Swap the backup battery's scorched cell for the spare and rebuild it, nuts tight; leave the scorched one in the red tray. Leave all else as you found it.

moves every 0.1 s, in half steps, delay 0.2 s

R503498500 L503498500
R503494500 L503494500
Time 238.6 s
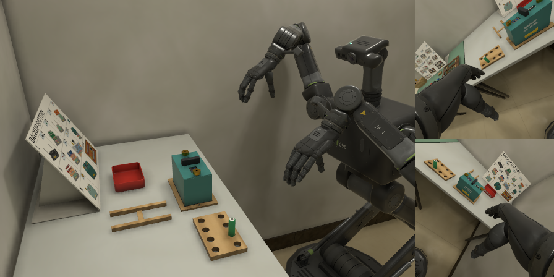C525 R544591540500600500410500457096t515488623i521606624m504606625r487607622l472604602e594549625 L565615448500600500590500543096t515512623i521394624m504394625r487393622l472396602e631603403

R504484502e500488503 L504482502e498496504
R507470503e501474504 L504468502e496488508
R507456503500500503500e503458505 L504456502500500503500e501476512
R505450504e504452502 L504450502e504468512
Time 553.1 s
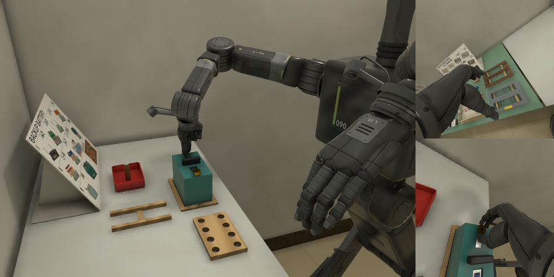C525 R480623498500600500491500600024t515526624i524564625m506564625r490543556l478542551e510552541 L546569348500600500590500543096t515512623i521394624m504394625r487393622l472396602e625563324

R501498502500390500500t500499500i500505500m500504500r500498507l501498506
R503498500500386500500i500501500r500500504l501499503e553504580
R503498500500384500500r500500502l500500503e569528596
R501498502500384500500r500500502l500500502
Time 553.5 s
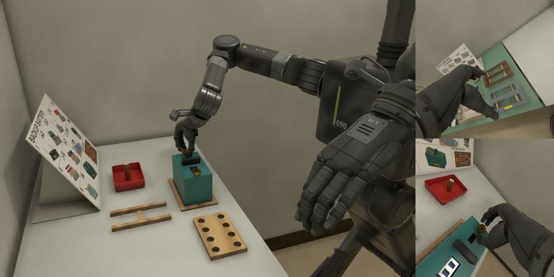C525 R480623498500600500426500567033t515523624i524571625m506570625r490541562l479539556e517552554 L546569348500600500590500543096t515512623i521394624m504394625r487393622l472396602e625563324

R501498504500388500500
R501496502498392501500r500500502
R500498500498400501500r500500502l501500501
R500498500498406501500
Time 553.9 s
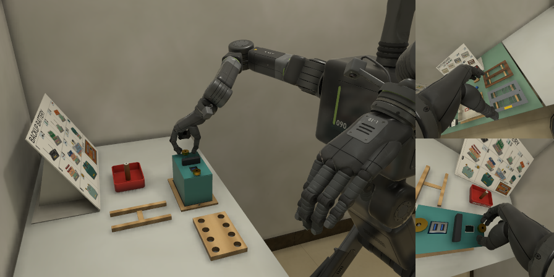C525 R480623498501600501400501494033t515523624i524571625m506570625r490541564l478539558e534560572 L546569348500600500590500543096t515512623i521394624m504394625r487393622l472396602e625563324

R498500501497412500500l500500501
R498500501497418500500
R498498501497420500500
R498498501499422498500
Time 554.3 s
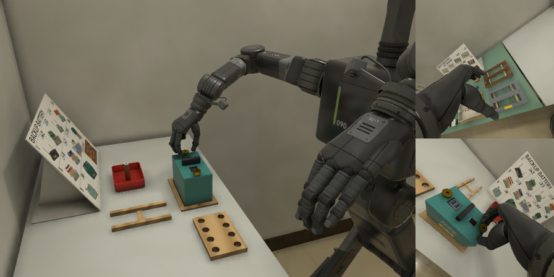C525 R480623498500600501423501436033t515523624i524571625m506570625r490541566l478539559e542564577 L546569348500600500590500543096t515512623i521394624m504394625r487393622l472396602e625563324

R497496500500420500500
R499498498500418500500
R500498497498414501500
R500498497498404501500
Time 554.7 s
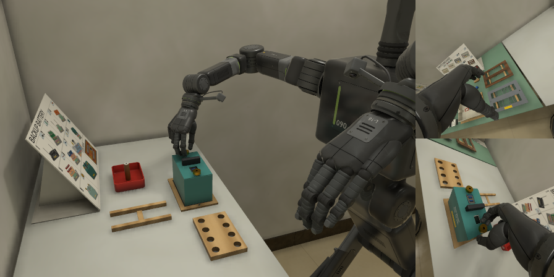C525 R480623498500600501469501405033t515523624i524571625m506570625r490541566l478539559e539563575 L546569348500600500590500543096t515512623i521394624m504394625r487393622l472396602e625563324

R500498500500396500500e432478445
R499498498500390500500
R500498497500386500500
R503500498502384499500e426484415
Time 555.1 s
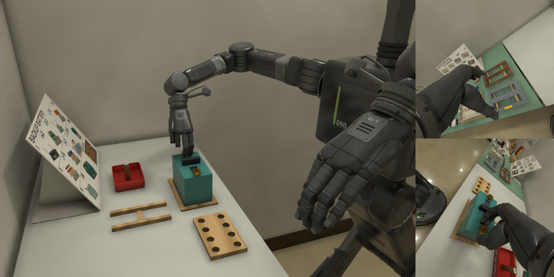C525 R480623498499600500539500408033t515523624i524571625m506570625r490541566l478539559e526559565 L546569348500600500590500543096t515512623i521394624m504394625r487393622l472396602e625563324

R502500499502386499500
R500498500502402499500
R503500500502422499500
R502498503503456500500
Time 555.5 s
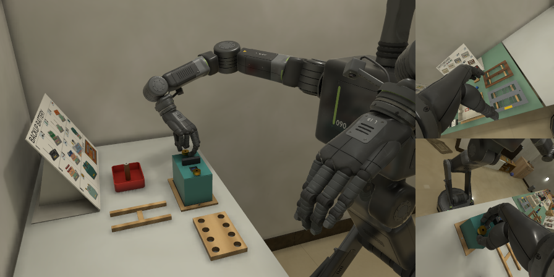C525 R480623497500600499592500462033t515523624i524571625m506570625r490541566l478539559e513557549 L546569348500600500590500543096t515512623i521394624m504394625r487393622l472396602e625563324

R502500503
hold
R503498500500500500500
hold
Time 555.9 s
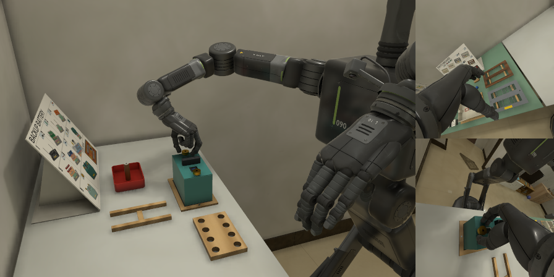C525 R480623498500600500598500480033t515523624i524571625m506570625r490541566l478539559e511557546 L546569348500600500590500543096t515512623i521394624m504394625r487393622l472396602e625563324

R502498499
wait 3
Rt500504500i500496500m500495500
hold
Rt500504500i500496500m500495500
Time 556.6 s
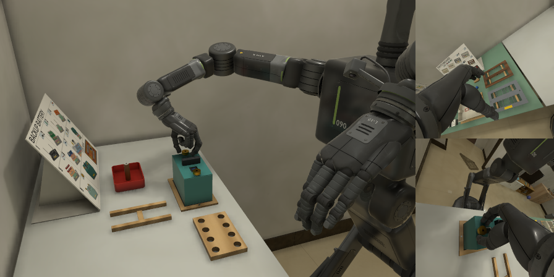C525 R480623498500600500598500480031t515524624i524570625m506569625r490541566l478539559e511557546 L546569348500600500590500543096t515512623i521394624m504394625r487393622l472396602e625563324

Rt500504500i500496500m500495500
Rt500499500i500496500m500495500
Ri500496500m500495500
Ri500495500m500497500
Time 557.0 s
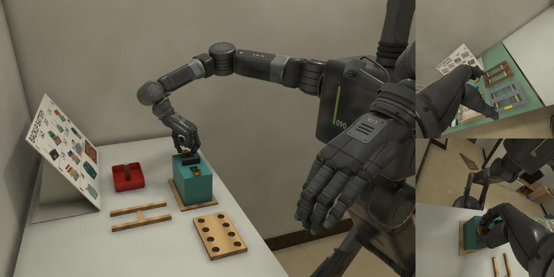C525 R480623498500600500598500480022t515526624i524564625m506562625r490541566l478539559e511557546 L546569348500600500590500543096t515512623i521394624m504394625r487393622l472396602e625563324

Ri500495500m500500499
R501498502i500495500
Ri500497500
Rt500506499i500498499m500496499
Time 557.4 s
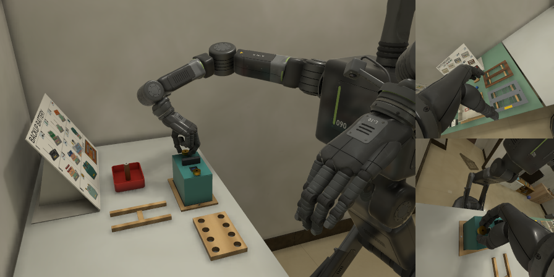C525 R480623498500600500598500480021t515525624i524559626m506562625r490541566l478539559e511557546 L546569348500600500590500543096t515512623i521394624m504394625r487393622l472396602e625563324

Rt500510498i499497498m500494498r500500497l501500497
R501498502500508500500t500507499m500495499
R503498500500524500500t501508499i499496499r500500497e510494515
R503498500501548502500t501509498m499494498r500500497l501500498
R503498500501570502500t501510498i499495499l501500498
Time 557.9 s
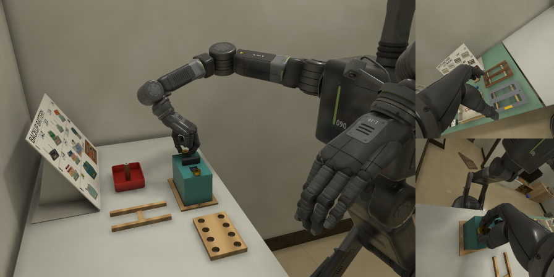C525 R480623498500600500596500473018t515527624i524559625m507561625r490541563l479539557e512557547 L546569348500600500590500543096t515512623i521394624m504394625r487393622l472396602e625563324

R503498500498590501500r500500497l500500498
R502498499498604501500t502511497i499495498m500493497r500500497l500500498e560506575
R500498500498614501500t502513497i499494498l500500498
R501498502498616501500t502514496i499493497m500492496r500501497l500501498
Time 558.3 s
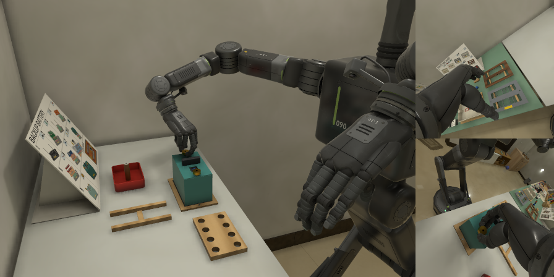C525 R480623497499600501565501424017t514528624i524559625m506560625r490540560l479540554e520558559 L546569348500600500590500543096t515512623i521394624m504394625r487393622l472396602e625563324

R501498502498612501500
R503498500498604501500m500491496l500501499
R503498500500594500500r499501499l500501499
R503498500500586500500
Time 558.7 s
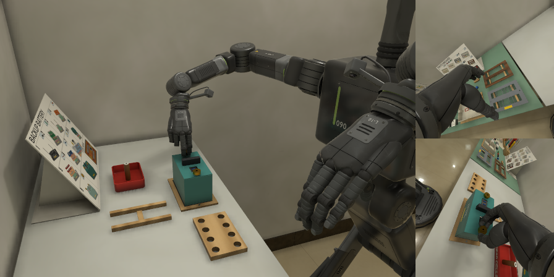C525 R480623497500600501492501400016t514529624i524559625m506561625r490541557l479541552e535562572 L546569348500600500590500543096t515512623i521394624m504394625r487393622l472396602e625563324

R503498500500582500500
R503498500498580501500
R503498500501578502500t504512497m499490496r500501499
R503500500501578502500
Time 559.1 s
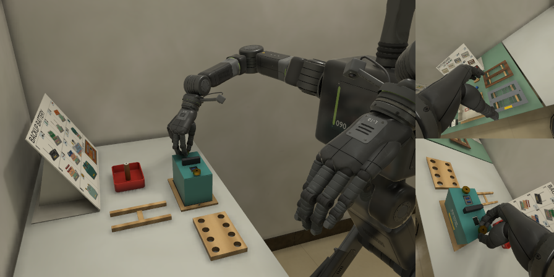C525 R479623497500600500438500422016t514529624i524559625m507561625r490542556l478541551e542564577 L546569348500600500590500543096t515512623i521394624m504394625r487393622l472396602e625563324

R503500500501580502500
R503498500500586500500
R503498500500592500500
R501500502503602500500e429476447
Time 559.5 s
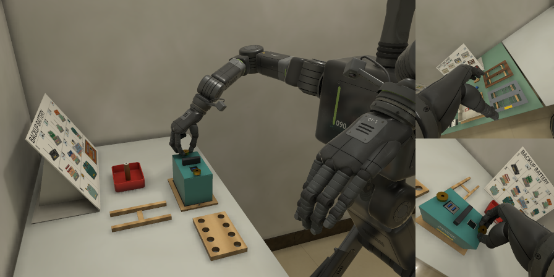C525 R479623497500600499405500468016t516529624i524559625m506561625r490543556l478541551e539563575 L546569348500600500590500543096t515512623i521394624m504394625r487393622l472396602e625563324

R503500500503610500500
R503498500503616500500e407470409
R503500500502618499500e414472401
R503498500502618499500
